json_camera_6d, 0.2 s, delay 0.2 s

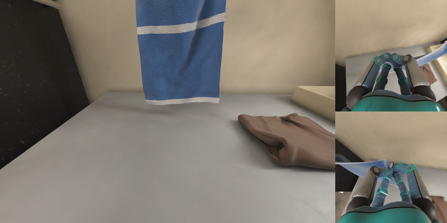R 137 -437 270, -26 10 96, 67 74 11, 5, tips 0 -4 120, 13 0 122, 0 14 124, -4 0 127. L -79 -442 285, 38 12 92, 68 -71 -19, 1, tips 0 10 124, 8 0 126, 0 -5 127, -7 0 124. Base. Head 0 29. Camera 1068, 0 -88 -48
{"right": {"position": [0.137, -0.437, 0.270], "rotation": [0.698, -0.667, 0.261, 0.666, 0.739, 0.106], "gripper": 0.005, "thumb": [0.000, -0.004, 0.120], "index": [0.013, 0.000, 0.122], "middle": [0.000, 0.014, 0.124], "ring": [-0.004, 0.000, 0.127]}, "left": {"position": [-0.079, -0.442, 0.285], "rotation": [-0.630, -0.691, 0.353, 0.677, -0.712, -0.187], "gripper": 0.001, "thumb": [0.000, 0.010, 0.124], "index": [0.008, 0.000, 0.126], "middle": [0.000, -0.005, 0.127], "ring": [-0.007, 0.000, 0.124]}, "base": [0.000, 0.000, 0.000], "head": [0.000, 0.500]}

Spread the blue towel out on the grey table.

{"right": {"position": [0.138, -0.447, 0.311], "rotation": [0.698, -0.678, 0.230, 0.666, 0.733, 0.140], "gripper": 0.000, "thumb": [0.000, 0.015, 0.106], "index": [-0.017, 0.000, 0.099], "middle": [0.000, -0.024, 0.094], "ring": [0.037, 0.000, 0.090]}, "left": {"position": [-0.077, -0.451, 0.326], "rotation": [-0.631, -0.706, 0.322, 0.677, -0.703, -0.218], "gripper": 0.000, "thumb": [0.000, -0.018, 0.103], "index": [-0.030, 0.000, 0.090], "middle": [0.000, 0.038, 0.090], "ring": [0.030, 0.000, 0.091]}, "base": [0.000, 0.000, 0.000], "head": [0.000, 0.500]}
